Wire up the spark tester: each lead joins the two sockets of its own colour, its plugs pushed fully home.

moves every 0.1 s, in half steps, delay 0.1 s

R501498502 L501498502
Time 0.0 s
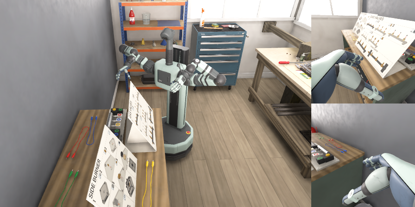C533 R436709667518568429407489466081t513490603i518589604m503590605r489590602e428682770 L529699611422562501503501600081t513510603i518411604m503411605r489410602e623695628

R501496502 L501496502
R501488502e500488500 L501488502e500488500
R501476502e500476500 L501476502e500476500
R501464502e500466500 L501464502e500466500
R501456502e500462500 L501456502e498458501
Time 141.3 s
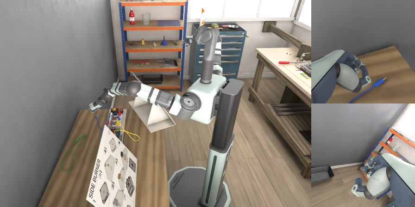C533 R569664730459591497446479582011t515523591i515556592m505537562r491533555e609625644 L392723574485589544595500533000t515465591i516457592m505463562r491467555e470650518

L503554485t500507500i499493500m500501500
L503562482t500510500i498488500m500500502r500500502
L503552485
L501530491
hold
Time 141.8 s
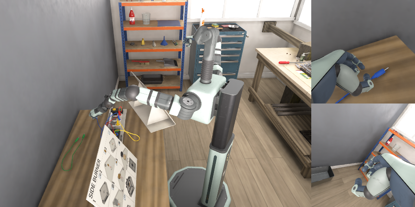C533 R568664729459591497446479582011t515523591i515556592m505537562r491533555e609625644 L393736572485589544595499533008t514475590i515446591m505463562r491466555e468656518

L502498497i500499500
hold
L501502498
L501512508500494500500
L500524517500488500500
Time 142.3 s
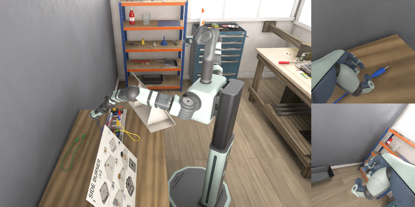C533 R569664729459591497446479582011t515523591i515556592m505537562r491533555e609625644 L393737572485589544594500533010t514476590i515445592m505463563r491466556e468657518

L500528517
L500528510
L499524502
L500518497
hold
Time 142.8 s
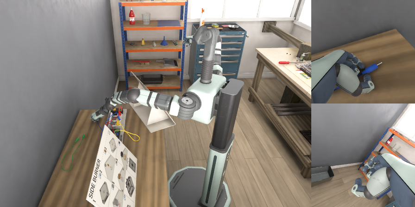C533 R569664730459591497446479582011t515523591i515556592m505537562r491533555e609625644 L393744575483589543593500538010t514476590i515445592m505463563r491466556e469664524

L502504497
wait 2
L501504498t500499501i500501501
Lt500496501i500504501
hold
L501506498t500496500i501505500
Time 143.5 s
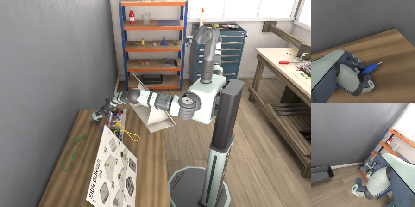C533 R569664729459591497446479582011t515523591i515556592m505537562r491533555e609625644 L393744575483589543593500538008t515475590i515446592m505463563r491466556e469665525

Li501505500
L502504497i500505500
L502496497i500505500
L502486497t500501499i500502499
L502464497t500496497i501505496m500500498r500500498
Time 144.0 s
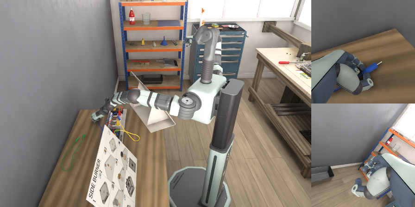C533 R569664730459591497446479582011t515523591i515556592m505537562r491533555e609625644 L393744576483589543593500537001t515472591i515453592m505463563r491466556e470665525

L502442497t500494497m500500497
L502428497t500496498i500503498r500500497
L502422497t501494498i501505498m500500497
L505436493r500500498
L506454492i501505498m500500497r500500498
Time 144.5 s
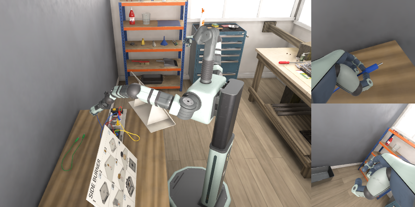C533 R569664729459591497446479582011t515523591i515556592m505537562r491533555e609625644 L393729576483589543593500537001t515472590i516453591m505463559r491466553e470654522

L503476492
L501490496m500500497r500500498
hold
Li501506497m500500498r500499498
hold
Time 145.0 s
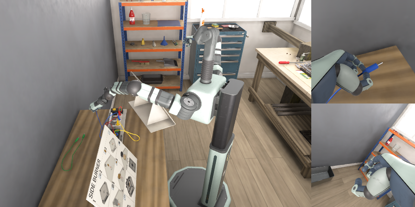C533 R569664730459591497446479582011t515523591i515556592m505537562r491533555e609625644 L393723575483589543593500538001t515471590i516453592m505463555r491466550e471650520

L505488493494506501500m500499498r500499498
L508470489487518501500
L519454477481530499500
L529446462475540497500
L537446450471546497500
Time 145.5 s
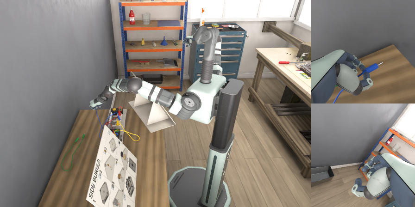C533 R569664730459591497446479582011t515523591i515556592m505537562r491533555e609625644 L396716572490593535598503522001t515471590i516453592m505462553r491465548e471644517

L542452446468546497500
L546460444468546497500
L549468444471546497500
L548474441471548497500
L550478439470548498500t500494497r500499499e524466456
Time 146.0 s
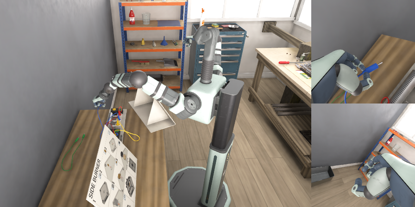C533 R569664730459591497446479582011t515523591i515556592m505537562r491533555e609625644 L408705557502600509597500478001t515471590i516453592m505462553r491465548e477628503

L552484436468546497500e524468458
L552488436468546497500
L553492437469542505500
L556496437470536515500t500495498
L556500437470530525500
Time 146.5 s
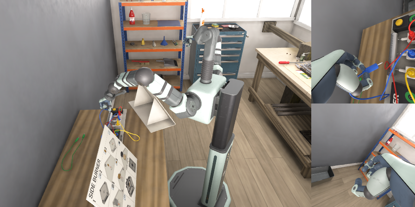C533 R569664729459591497446479582011t515523591i515556592m505537562r491533555e609625644 L422702539497598479580489441001t515471590i515453592m505462553r491464547e485618491

L556504437473526535500t500493497i501507496
L556510434473524539500t501492496i502508495
L556516434473522542500t501490495i502509494
L541536445473522542500t501489495i502510494e497502505
L515560464473524542500t501488494i501512493
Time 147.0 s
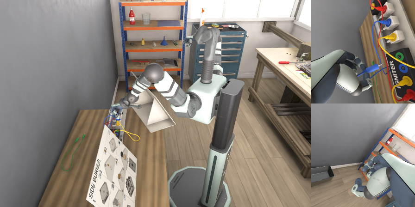C533 R569664729459591497446479582011t515523591i515556592m505537562r491533555e609625644 L436704522457581460566497425001t515472590i517453592m505462553r491464547e496610484

L494568484473522542500t502489494i501510493
L485564497473522542500t501490495i501509494
L485550504476520537500t501495497i501505497e436572602
L487534505482516529500e444580570
L493520503489512519500e458566536
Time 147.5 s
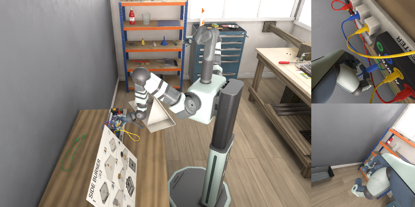C533 R568664730459591497446479582011t515523591i515556592m505537562r491533555e609625644 L433719520425549456550498413001t515471590i515454592m505462553r491464547e481623503

Lt500494498i501506497e481534513
hold
L500498497
hold
hold
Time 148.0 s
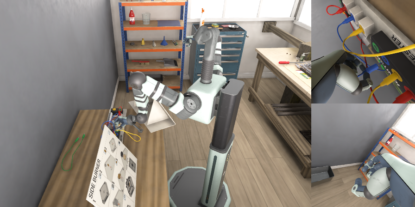C533 R569664729459591497446479582011t515523591i515556592m505537562r491533555e609625644 L432721520420543457547499412001t515471591i515454592m505462553r491464547e476631508

hold
hold
hold
L501502498
hold
hold
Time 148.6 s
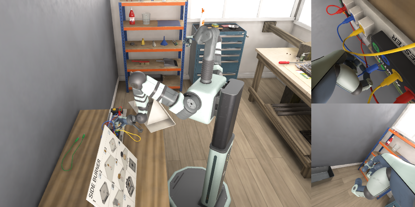C533 R569664729459591497446479582011t515523591i515556592m505537562r491533555e609625644 L432721520420543457547498412001t515471591i515454592m505462553r491464547e476631508

hold
L502500497
L506504495503500495500e518482523
L509502494509500491500e540458545
L509498494510500490500t501492496i502507496e547456552
L508496496509500491500t501491496i502509495e541470550
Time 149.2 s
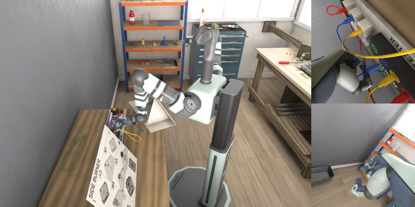C533 R568664729459591497446479582011t515523591i515556592m505537562r491533555e609625644 L433722520422546458547499412001t515471591i515454592m505462553r491464547e480627513

L504500498506500495500t500492496i501508496
L500508500504500498500t501493497i500507496
L498512499
L500510497
Li501507496
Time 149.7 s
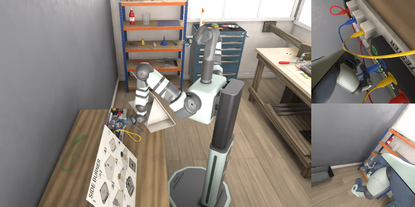C533 R569664729459591497446479582011t515523591i515556592m505537562r491533555e609625644 L433723520424551460547501412001t515471591i516454592m505462553r491464547e484624519

Lt500492496i501508495
Lt500491495i501509494
L501502496t500493497i501507496
hold
Lt501492496i502508496
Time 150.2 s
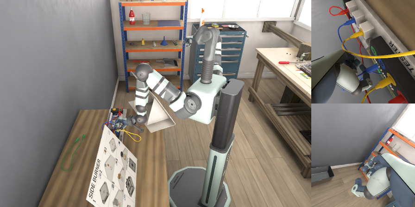C533 R569664730459591497446479582011t515523591i515556592m505537562r491533555e609625644 L434723520424551460547501412001t514471591i515454592m505462553r491464547e483625519

L501504496t501490495i502510494
L499510494t501489494i502511493
L499520494500500497500t501488493i501512492
L499528492501500496500t502486492i502513491
L499528492501500496500
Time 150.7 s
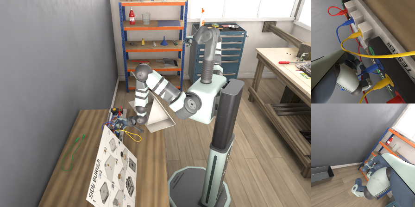C533 R569664730459591497446479582011t515523591i515556592m505537562r491533555e609625644 L433725520424551460547501412000t514471591i516454592m505462553r491464547e482626520

L501530491499500494500
L499524492499498494500
L499524492
L500514493500500497500
L502496494499502502500
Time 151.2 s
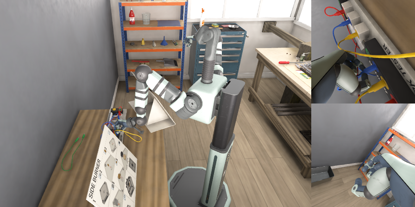C533 R569664730459591497447479582011t515523591i515556592m505537562r491533555e608625644 L433727520425553460547501412000t511470589i516454591m505462553r491464547e481628521

L502490497
L502492497500500503500e493494478
hold
hold
hold
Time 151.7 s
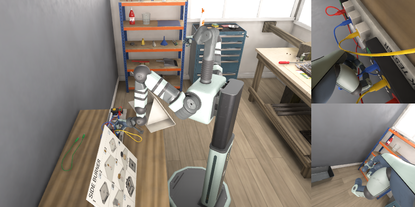C533 R568664729459591497446479582011t515523591i515556592m505537562r491533555e609625644 L433726520424552461547502412000t514470591i516454591m505462553r491464547e481627519

L505496496509496494500t502489494i502511494r500500501e513492519
L507492497519492487500t501496497i500503497m500501504r500501504
L514486505528490481500t501504499i499494499m500502507r500500505e524472504
L522476510538488477500t501507500i499490500m500501505r500502507e524460476
L521454515542488475500i499490500m500500503e534444451
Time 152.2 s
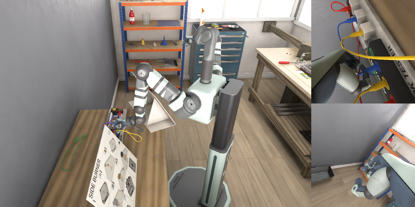C533 R568664730459591497446479582011t515523591i515556592m505537562r491533555e609625644 L434725520431563464552508415000t514471590i515453591m505464556r491464550e485624521

L509438511541488473500i499495501m500500502e548434438
L484426506540488474500m500500504e556436434
L457422499540486474500r500500501e550452432
L434424493538486473500
L423438488537486475500
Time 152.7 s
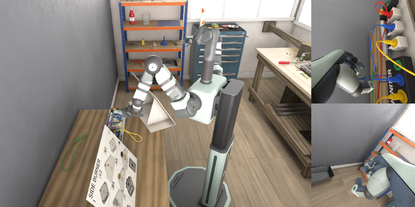C533 R569664729459591497446479582011t515523591i515556592m505537562r491533555e609625644 L433709524452587485566524429010t515477591i514444592m505464562r491466555e497608505

L414454487533480477500
L405470485530472477500
L404494484528466478500
L407516479524464480500
L413536474524462480500
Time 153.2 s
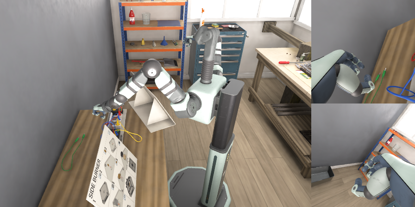C533 R569664729459591497446479582011t515523591i515556592m505537562r491533555e609625644 L410699521474596506585526454010t515477591i514444592m505464563r491466556e493611496

L425552472524462480500
L435566471524464480500
L442576472525464481500
L452582474525462481500
L462584478523464482500
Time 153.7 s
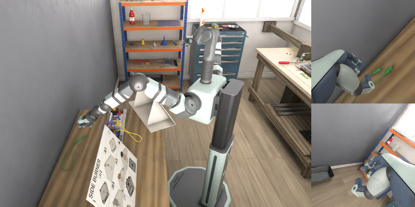C533 R569664729459591497446479582011t515523591i515556592m505537562r491533555e609625644 L390715515488597521599514491010t515477591i514444592m505464563r491466556e477629493

L470576487519470484500
L479566495515478489500
L488552504508488496500
L495534507
L499516504500500500500
